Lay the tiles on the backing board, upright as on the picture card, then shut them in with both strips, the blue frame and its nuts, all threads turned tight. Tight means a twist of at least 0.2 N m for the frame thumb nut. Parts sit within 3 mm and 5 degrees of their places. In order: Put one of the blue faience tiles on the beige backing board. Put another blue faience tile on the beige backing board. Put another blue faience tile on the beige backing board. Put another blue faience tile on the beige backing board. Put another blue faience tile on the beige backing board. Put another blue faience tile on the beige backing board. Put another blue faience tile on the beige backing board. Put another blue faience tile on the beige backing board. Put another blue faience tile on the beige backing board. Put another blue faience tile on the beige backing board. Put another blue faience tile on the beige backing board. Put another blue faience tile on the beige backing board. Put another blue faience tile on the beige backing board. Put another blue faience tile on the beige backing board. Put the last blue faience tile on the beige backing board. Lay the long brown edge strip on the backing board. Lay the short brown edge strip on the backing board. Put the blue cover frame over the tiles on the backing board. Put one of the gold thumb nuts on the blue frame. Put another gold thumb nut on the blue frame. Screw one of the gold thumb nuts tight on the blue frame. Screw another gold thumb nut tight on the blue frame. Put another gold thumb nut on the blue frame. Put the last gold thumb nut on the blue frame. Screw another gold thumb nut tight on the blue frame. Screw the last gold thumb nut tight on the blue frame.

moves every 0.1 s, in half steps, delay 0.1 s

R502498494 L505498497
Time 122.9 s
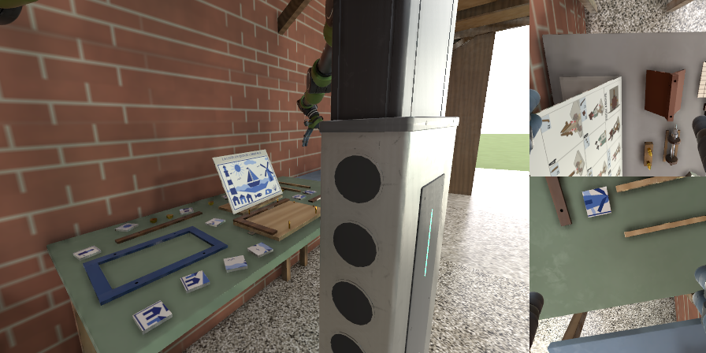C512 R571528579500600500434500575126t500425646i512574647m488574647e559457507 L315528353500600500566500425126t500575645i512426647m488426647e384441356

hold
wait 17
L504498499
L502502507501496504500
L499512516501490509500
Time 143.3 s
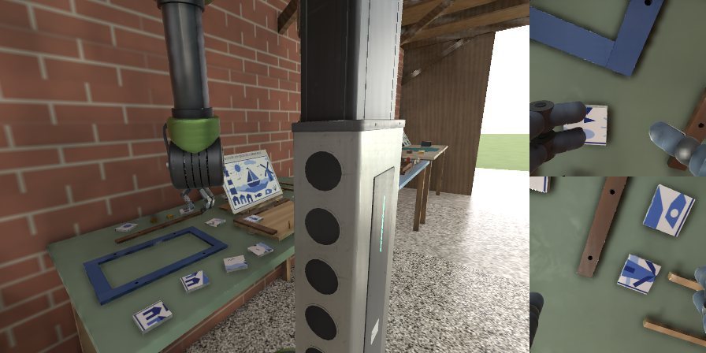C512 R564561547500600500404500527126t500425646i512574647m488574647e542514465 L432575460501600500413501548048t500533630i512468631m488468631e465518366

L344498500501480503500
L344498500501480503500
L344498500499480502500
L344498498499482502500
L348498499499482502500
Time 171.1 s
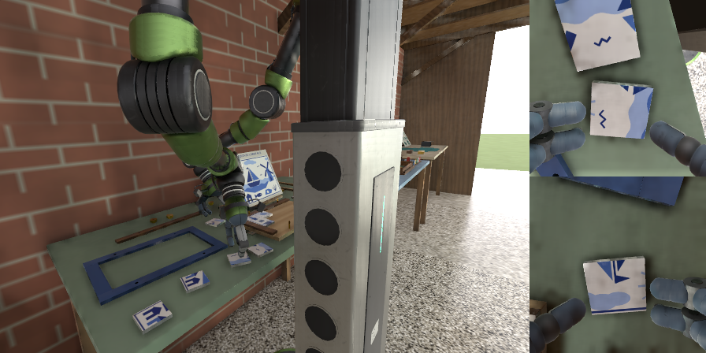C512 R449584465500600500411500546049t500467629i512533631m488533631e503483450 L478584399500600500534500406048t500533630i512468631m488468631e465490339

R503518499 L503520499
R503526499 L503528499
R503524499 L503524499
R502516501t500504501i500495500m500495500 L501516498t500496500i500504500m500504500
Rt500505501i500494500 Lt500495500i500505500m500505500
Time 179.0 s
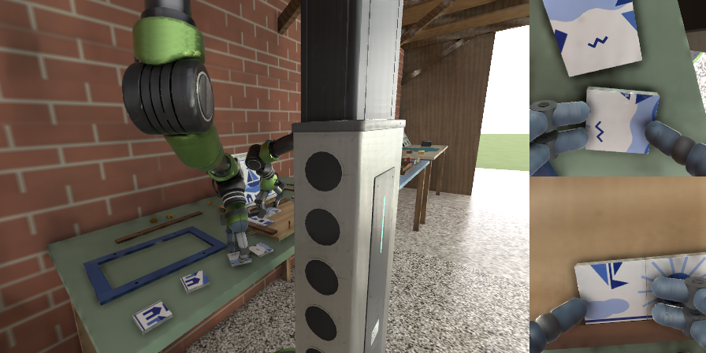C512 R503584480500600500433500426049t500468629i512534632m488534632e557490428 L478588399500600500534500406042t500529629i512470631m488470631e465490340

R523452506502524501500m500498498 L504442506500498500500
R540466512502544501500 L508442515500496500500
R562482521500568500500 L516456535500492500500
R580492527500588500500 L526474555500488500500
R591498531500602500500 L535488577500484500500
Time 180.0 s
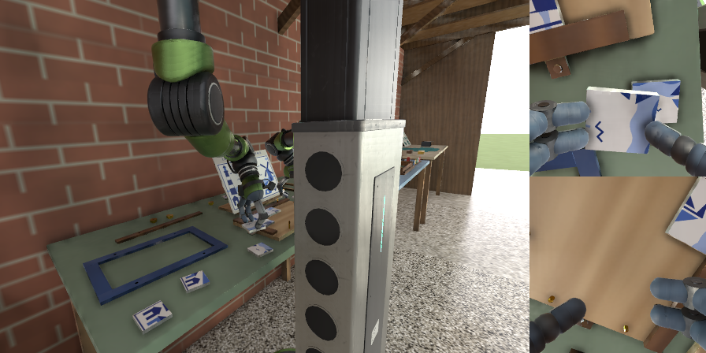C512 R531575490499600502403499526049t500467629i512533631m488532630e549490420 L489575423500600500551500414042t500529629i512470631m488470631e467492357

R597500533506612500500 L551498610500476500500
R599500532508610501500 L549500610500476500500
R598500533508610503500 L547500605500476500500
R599500532508610503500 L544504595503478499500
R597500531505608504500 L537510578503482499500
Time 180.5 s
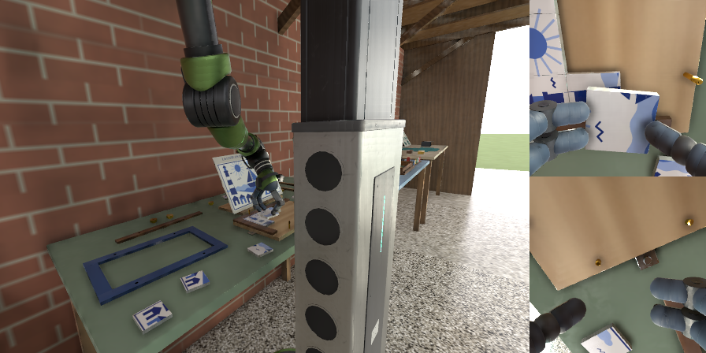C512 R554576498502600507459494591049t500467629i512533631m488532630e540491428 L501576448500600499567500425042t500529629i512470631m488470631e473487384

R598500529504606506500 L527518558503486499500
R590504526500598506500 L516524533
R581512523497586508500 L508526515502496501500
R557528517491564508500 L503518505
R537538508489542507500 L502510501
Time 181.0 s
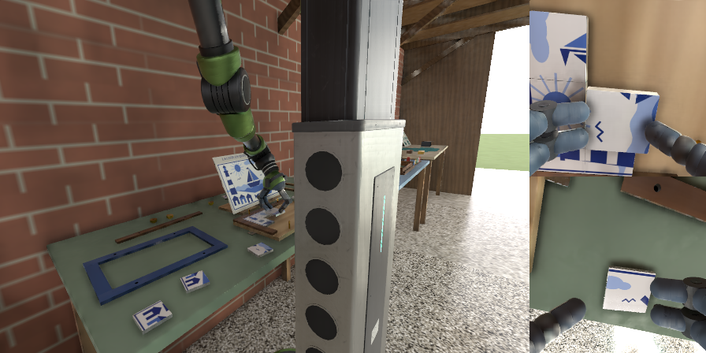C512 R575577505503600506539493592049t500467629i512533631m488532630e544491444 L507580461500600500574500432042t500529629i512470631m488470631e477479401

R518536504492522506500
R506524500495508503500
R501512498
hold
hold
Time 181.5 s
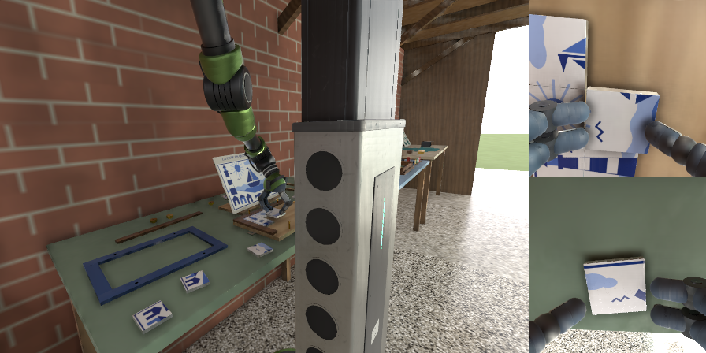C512 R580584506500600500556501583049t500467629i512533631m488532630e551490454 L507582462500600500574500433042t500529629i512470631m488470631e478478403

hold
hold
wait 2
L497498495
hold
hold
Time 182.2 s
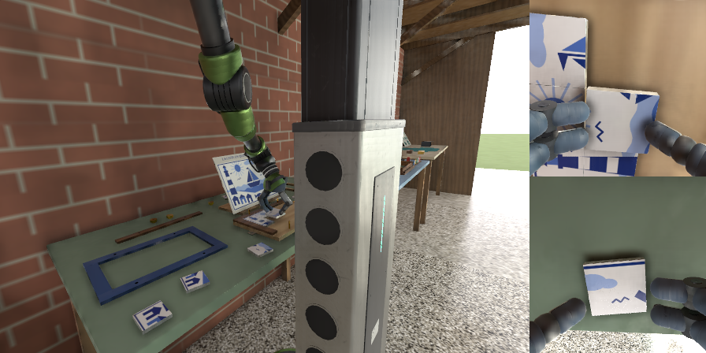C512 R580584506500600500556500583049t500467629i512533631m488532630e551490454 L507582462500600500574500433042t500529629i512470631m488470631e478478403

L501498498
hold
hold
R501502498 L499504497500498500500
R501508496 L499510497
R501518496 L498516499
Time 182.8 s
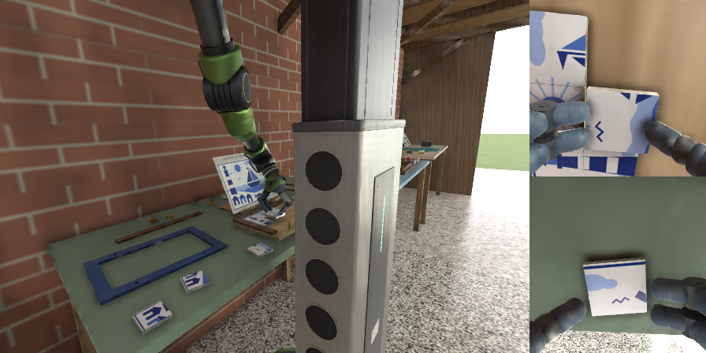C512 R580585506500600500556500583049t500467629i512533631m488532630e551490454 L506582462500600500574500433042t500529629i512470631m488470631e478478403

R501526496 L498516499
R501524498 L496510499500498500500
R501518498t500504500i500495499m500495500 L492504497
Rt500505500 L491498497
R499498496 L491498495
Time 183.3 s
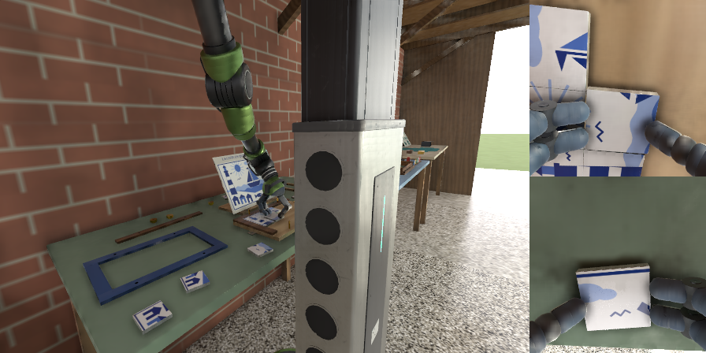C512 R580590506500600500556500583046t500468629i512531631m488531630e552489457 L505585462500600500575500434042t500529629i512470631m488470631e478476407

R499496496t500505500i500501500m500501500 L493500496
Rt500503499i500497499m500497499 L496502499t500486494i500512495m500512495
R501498498t500511495i500490497m500490497 L496502499500500500500t500495499i500504499m500504499
Rt500518490i500483494m500483494 Lt500501500i500499500m500499500
Rt500521488i500482493m500482493 Lt500502499i500497500m500497500
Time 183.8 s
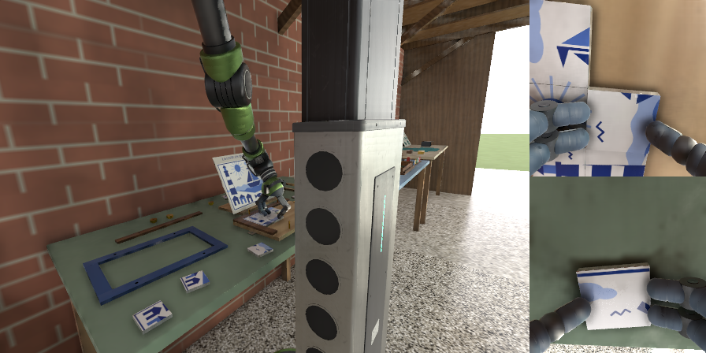C512 R580589506500600500556500583042t500471629i512530631m488530631e553489457 L505585462500600500575500433042t500530630i512471631m488471631e478476407

R499498497 Lt500502499
Rm500483493
Rt500520489i500483493 Li500498501m500498501
L501500496i500498501m500498501
Li500498501m500498501
Li500498501m500498501
Li500498501m500498501
